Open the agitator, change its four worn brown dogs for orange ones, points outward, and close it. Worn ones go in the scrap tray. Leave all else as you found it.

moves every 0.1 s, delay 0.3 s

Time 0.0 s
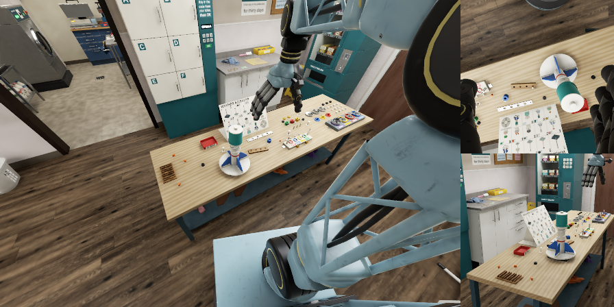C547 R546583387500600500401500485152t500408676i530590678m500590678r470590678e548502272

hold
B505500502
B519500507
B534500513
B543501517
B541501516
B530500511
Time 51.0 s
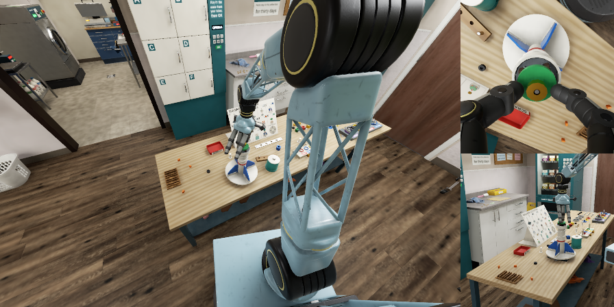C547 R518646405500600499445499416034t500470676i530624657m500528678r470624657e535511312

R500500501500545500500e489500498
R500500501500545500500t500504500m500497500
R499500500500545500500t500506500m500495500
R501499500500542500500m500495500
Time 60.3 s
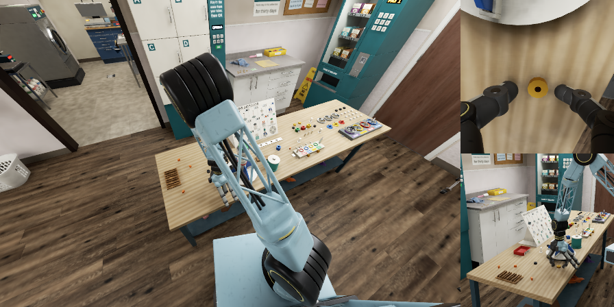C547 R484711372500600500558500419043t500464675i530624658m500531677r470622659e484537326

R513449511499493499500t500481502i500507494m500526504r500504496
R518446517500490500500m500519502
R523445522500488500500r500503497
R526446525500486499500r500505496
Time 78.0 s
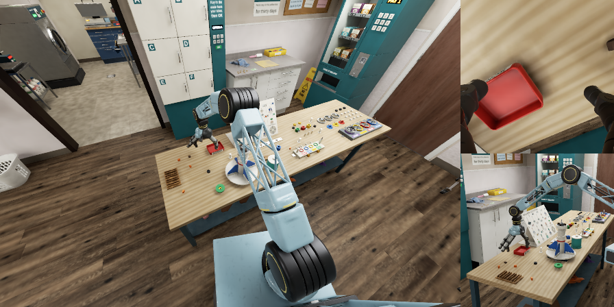C547 R452701452499600499402499521126t500423676i530624657m500573678r470624657e507569370

R454509486501541500500t500508500m500489500
R461507487501535500500t500508500m500489500
R472506490500525500500t500509500m500488499
R485503495500515500500t500509500m500488494
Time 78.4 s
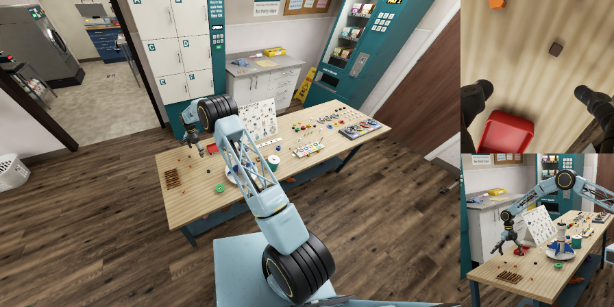C547 R432705446500600500432500573106t500430676i530624657m500559678r470624657e490574365

R492501498500507500500t500509500m500488489
Rt500509499m500489485
Rt500509500m500490488
Rt500509498m500490492
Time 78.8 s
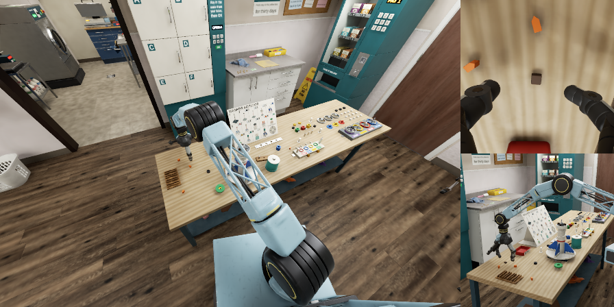C547 R422707442500600500460501592081t500439676i530624657m500544675r470624657e479579360

Rt500510493m500490497
Rt500511488m500494499
Rt500511485m500495500
Rt500510488m500497500
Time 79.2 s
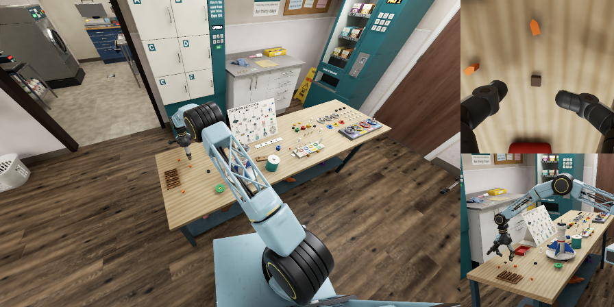C547 R421707442500600500460501592058t500450675i530624657m500531660r470624657e478579360

Rt500510492
Rt500508497
Rt500507500
Rt500505501
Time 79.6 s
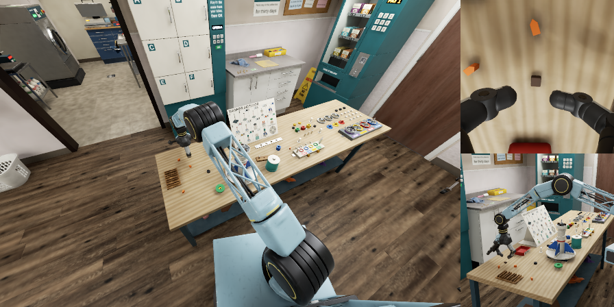C547 R421707442500600500460501592037t500464659i530624657m500525660r470624657e478579360

Rm500499499
Rt500504499i500498502m500496498r500497503
Rt500501500i500500499m500499500r500501500
Rt500500499i500500499m500499500r500501500
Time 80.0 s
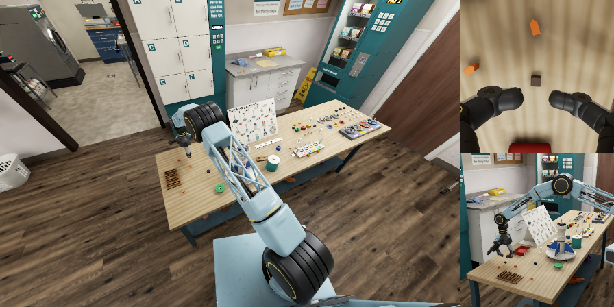C547 R421707442500600500460501592029t500472658i530624657m500524660r470624657e478579360

R500501500t500501500i500502498m500502501
R500507500t500501500i500503497
R501515501501500501500i500503497
R501520501i500505496
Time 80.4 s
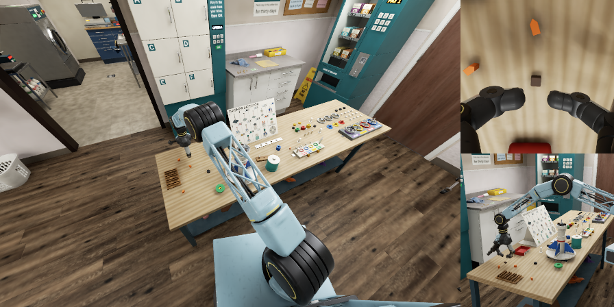C547 R421707442500600500460501592025t500473657i530621661m500522659r470624657e478579360

R501519500i500503497
R500517500
R500515500i500504496
R501510500
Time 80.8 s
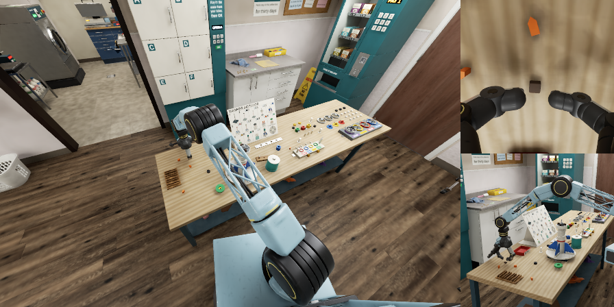C547 R421713442500600500460500592026t500474658i530621660m500523660r470624657e478582361

Ri500505496
Ri500503498
Ri500504496
Ri500502498m500500501
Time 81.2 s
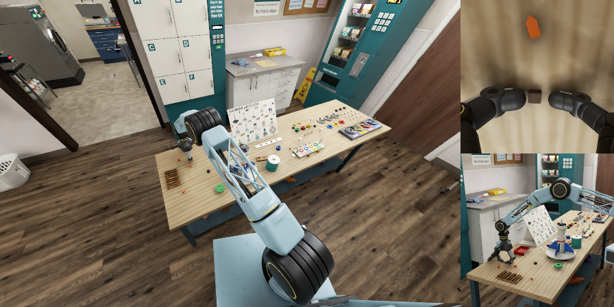C547 R421718442500600500460500592025t500474657i530621661m500523660r470624657e477586362

Rt500499501
Rt500501501i500502498m500499501
R500501500t500504501m500496501
Rm500495500
Rt500504500m500495500
Rt500504500m500495500
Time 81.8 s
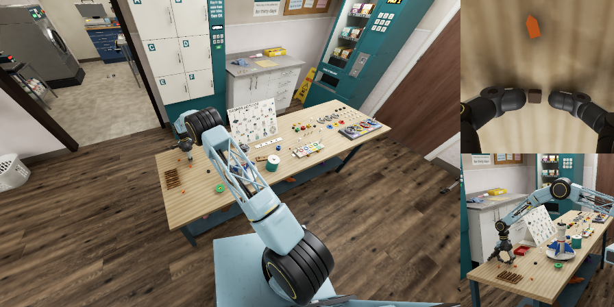C547 R421718442499600500460499592025t500474658i530622659m500523660r470624657e477586362

Rm500495500
Rt500503500m500495500
Rt500499500m500499500
Rt500500499i500502498m500497498r500497502
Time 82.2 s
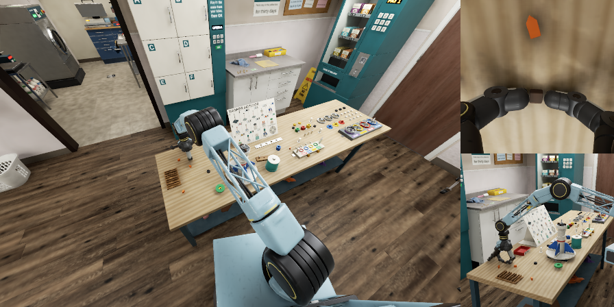C547 R421718442500600500460499592016t500479658i530621660m500518660r470624657e477586362

Rt500501498i500497502m500496497r500493506
Rt500503499i500494505m500495498r500493506
Ri500494505r500492506
Ri500494505r500492506
Rt500503499i500494504r500492506
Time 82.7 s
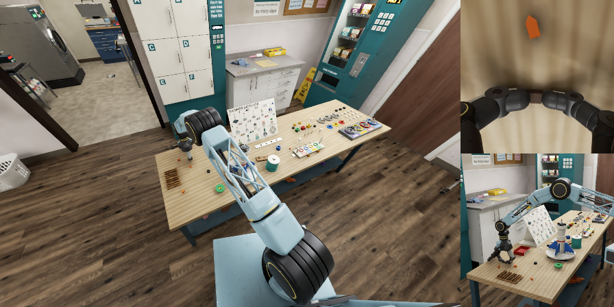C547 R421718442499600500460499592012t500479657i530620661m500515659r470621660e477586362

Rr500492505
Ri500495504r500492505
R501500498i500492505r500492505
R501498498r500492505
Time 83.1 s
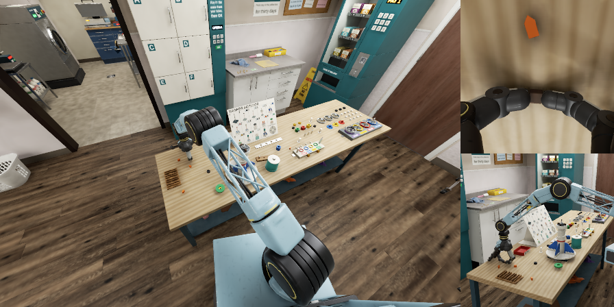C547 R421718443499600502460498592011t500480658i530616664m500515660r470616664e477585362

R501495499i500494504r500492505
R501493499i500493504r500492505
R501491500i500493504r500492504
R500491500
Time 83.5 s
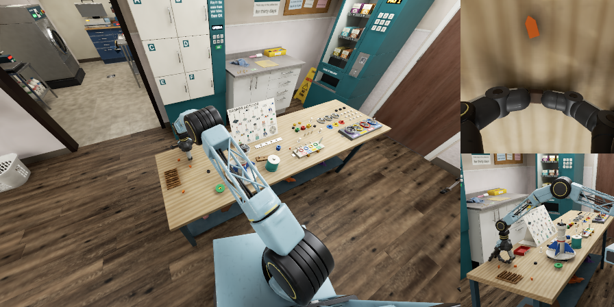C547 R421717442499600502460498592011t500480658i530611668m500515660r470611667e477584362

R500494500i500495502r500496502
hold
hold
R500487500
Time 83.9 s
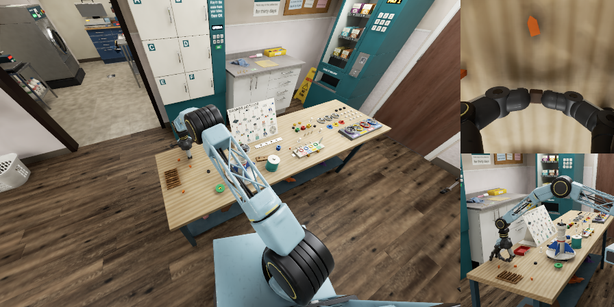C547 R422714442499600501460499592011t500480658i530604672m500515660r470601673e478583361

R501473500
R504463501
R511463504499497500500
R525473510499483499500
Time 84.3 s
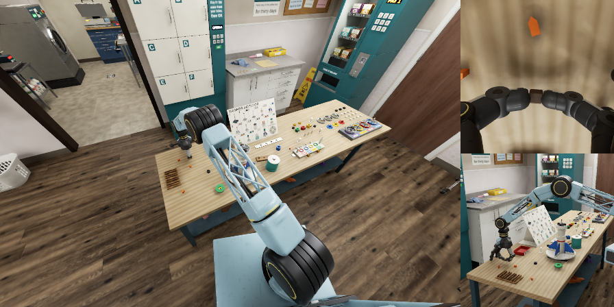C547 R422712442500600500460500592011t500480658i530600673m500515660r470600674e478581361

R540485516500468499500
R549495519500461500500
R552499521499461500500
R553501522499461500500
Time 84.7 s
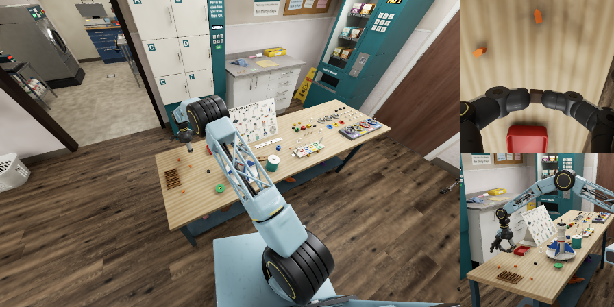C547 R427698444500600500451500587011t500480658i530600673m500515660r470600674e484572360

R552500522500461500500
R552500521500461500500
R550502520500462500500
R539508515500471500500
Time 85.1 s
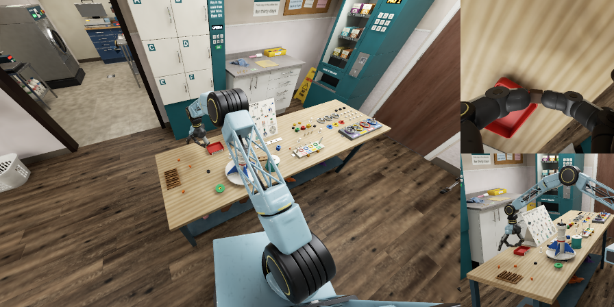C547 R448697453500600500411500546011t500480658i530600673m500515660r470600674e500569368

R521514508500485500500
R506514503500495499500
R501509501
R501503500
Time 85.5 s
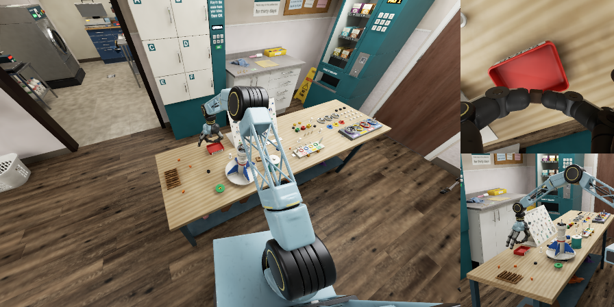C547 R468698461499600500400499496011t500480658i530600673m500515660r470600674e516570374

R501500499500500500500
hold
R500500500
hold
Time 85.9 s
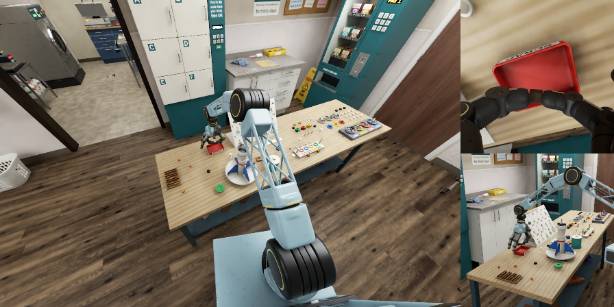C547 R470702462500600500400500491011t500480658i530600673m500515660r470600674e517572375

R501505498
R501513495
R502517494
R501515496
R501513497
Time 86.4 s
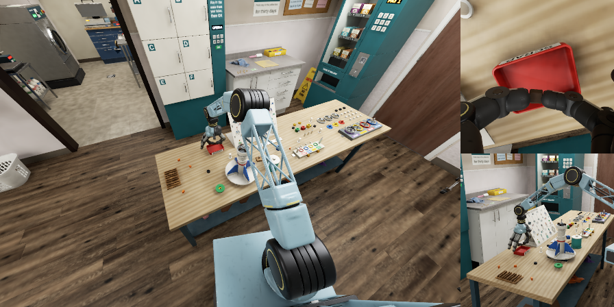C547 R470704461500600500400500491011t500480658i530600673m500515660r470600674e517572376

R500511499
R500510500
R500510500
R500510500
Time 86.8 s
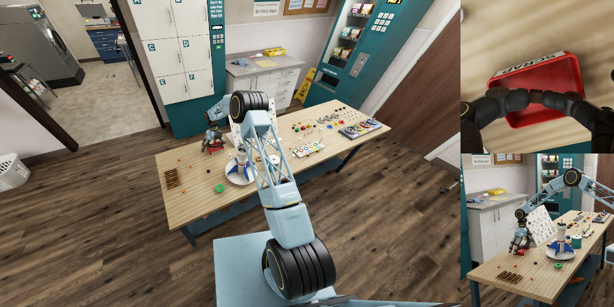C547 R470709460500600500400500491011t500480658i530600673m500515660r470600674e517574377

R500509500
R500507500
hold
hold
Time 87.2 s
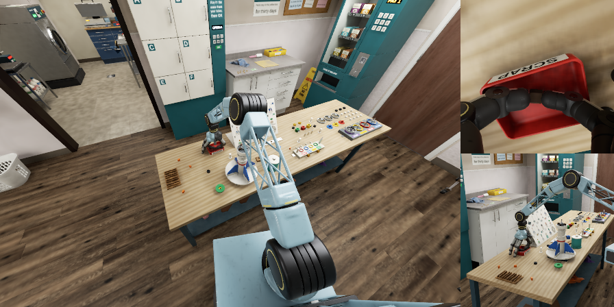C547 R470714460500600500400500491011t500480658i530600673m500515660r470600674e517577378

hold
R500501499i500499501
R500499499t500501499m500498499
R500497499t500499500i500500499m500500501
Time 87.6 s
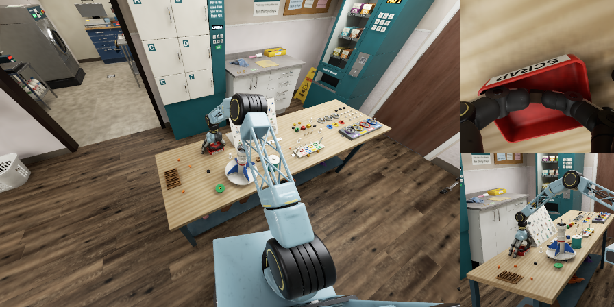C547 R470715460499600500400499491011t500480658i530601673m500515660r470600673e517578378

R500498500500499499500i500500499m500501500
R500499500t500499500i500501499
Rt500499500i500501500m500501499
Rt500498500m500502500
Rt500497500m500503500
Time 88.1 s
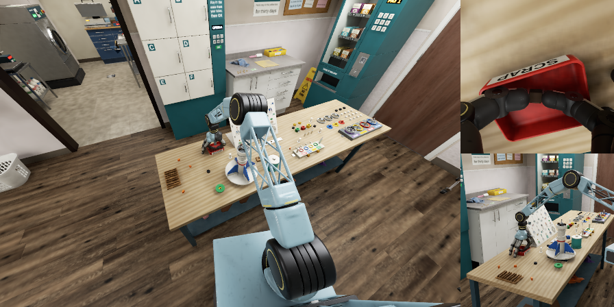C547 R470714460500600500400500490013t500479658i530600673m500516660r470600673e517577378

Ri500501500r500502499
Rt500499500i500511493m500503500r500513493
R500498500t500501500i500517489r500516490
R500492500i500518488r500516489
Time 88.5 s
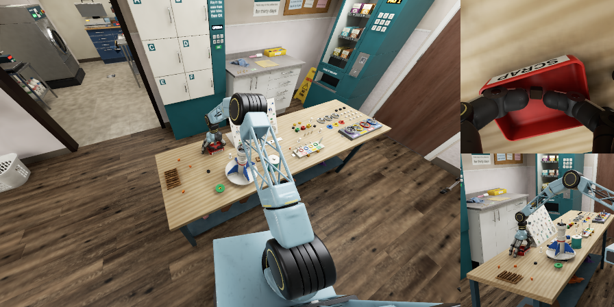C547 R470714460500600500401500490017t500477658i530601673m500518660r470600673e517577378

R500484500i500513491r500513490
R500479500i500507495r500509493
R500479500i500504497r500506495
R501480500
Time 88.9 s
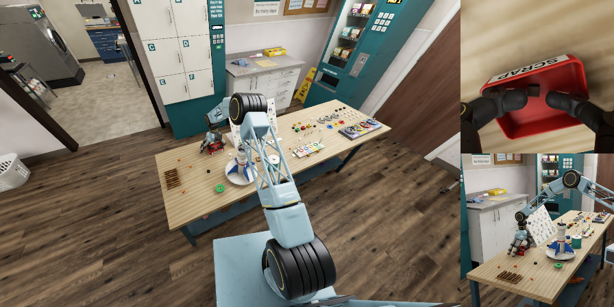C547 R470713460500600500401500490020t500477657i530616663m500520660r470614665e517577377

R501479500i500501499
R500479500
R500483500
R500490500
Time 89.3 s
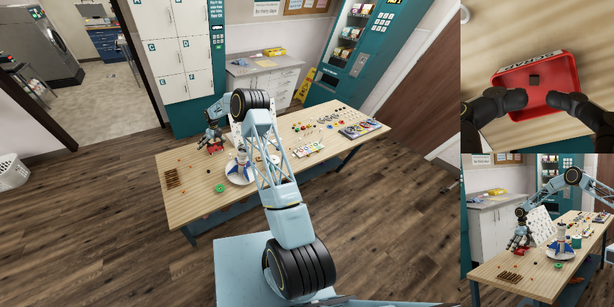C547 R470705460500600500401500490020t500477658i530624657m500520660r470624658e518572375

R500496500i500502498
hold
hold
Rt500500501
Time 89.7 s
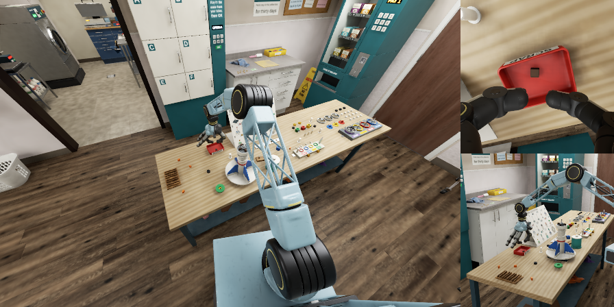C547 R470698460500600500401500490020t500477658i530623659m500520660r470624657e519568373

Rt500492508m500508507
Rt500473518m500530518
Rt500449520m500548519
Rt500442512m500555511
Rm500539502
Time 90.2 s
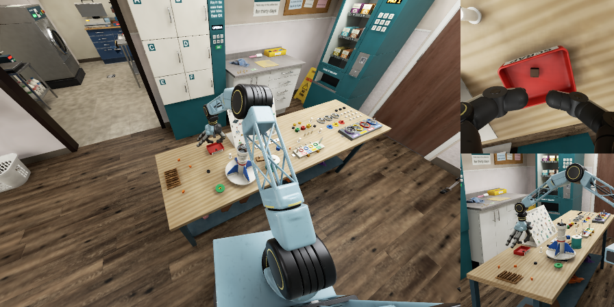C547 R470698460500600500401500490020t500477658i530623659m500521660r470624657e518568373

Rt500473496m500525497
hold
hold
R502487498t500499499i500502498m500499500
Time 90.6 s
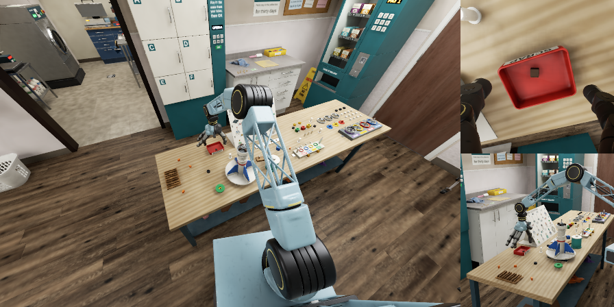C547 R470698460500600500401500490137t500419679i530623659m500580681r470624657e518568373

R504474495t500504500m500494500
R514464484500498500500t500507500m500491500
R524463472500495500500t500509499m500490499
R530460466500494501500t500510499m500490499
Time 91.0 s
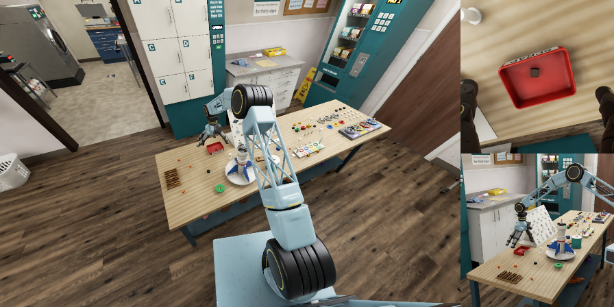C547 R470697460500600500401500490152t500409676i530623659m500590678r470624657e519567373

R531459463499494501500t500509499m500490499
R532460463499494500500t500508500m500490500
R532461462499494500500t500507500m500490500
R532460462499494500500t500506500m500489501
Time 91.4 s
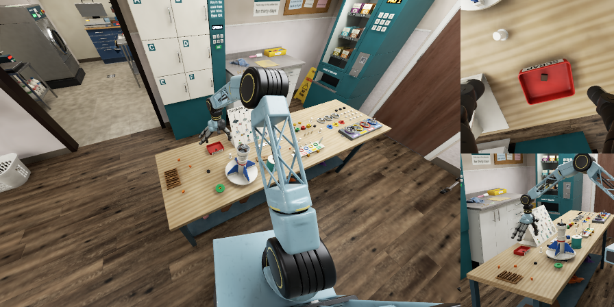C547 R477683452500600501401500485138t500417676i530622660m500579678r470624657e527550363

R532460463498494500500t500507499m500488500
R531460463498493500500t500508499m500488500
R532460463499493500500t500508500m500489500
R532461461499494500500t500508500m500489500
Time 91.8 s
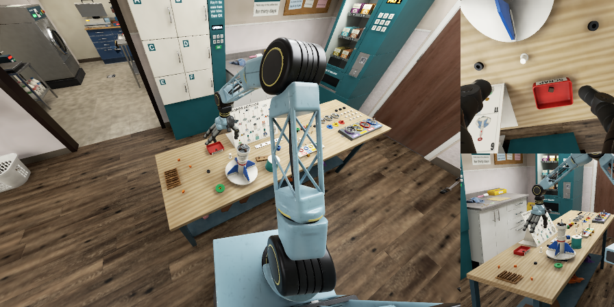C547 R493664434499600501403499475114t500427676i530622660m500565678r470624657e538531347

R533464460499494500500t500509500m500489500
R534474459498493500500t500509500m500488500
R535486460498493499500t500510500m500488500
R525501471499495499500t500510500m500488500
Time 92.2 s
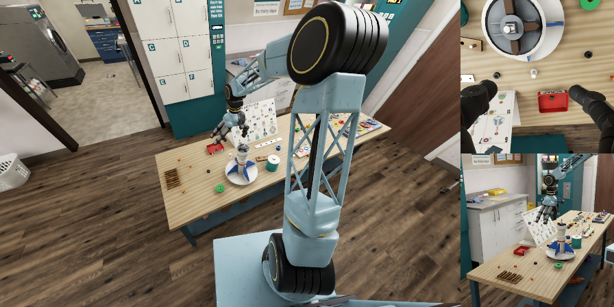C547 R506647418499600501406499466092t500436676i530622660m500551678r470624657e546517327

R513511484499497500500t500509500m500488500
R505512494t500510500m500488500
R503506498t500511500m500488500
Rt500512500m500489500
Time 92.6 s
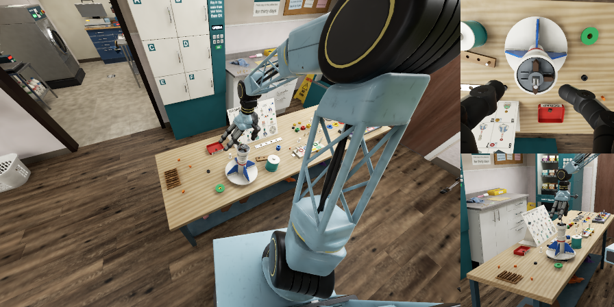C547 R519640403499600501409500458068t500446676i530622660m500537678r470624657e549509309

Rt500512500m500495500
Rt500512500m500496500
Rt500512500
R500500500t500512500
